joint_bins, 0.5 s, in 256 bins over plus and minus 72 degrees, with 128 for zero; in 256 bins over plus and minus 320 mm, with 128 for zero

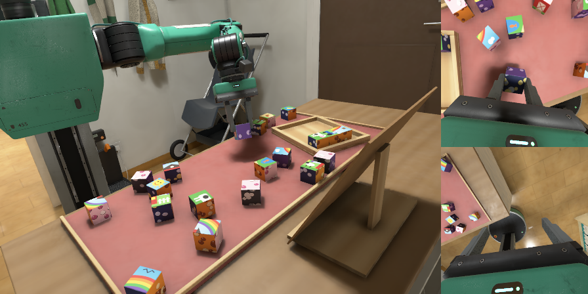R joints 115 45 -90 107 -67 102 -115, 515 -199 330, 0 0 -100, 0 -100 0, 110. L joints 106 101 -109 133 79 -71 18, 410 449 101, 32 -7 -95, -26 -96 -1, 39. Torso joints 588. Base. Camera 1077 72 385, -83 38 -41, 46 88 -11

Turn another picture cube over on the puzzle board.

128 128 128 128 128 128 128 255 129 150 108 133 103 180 122 81 128 128 128 128
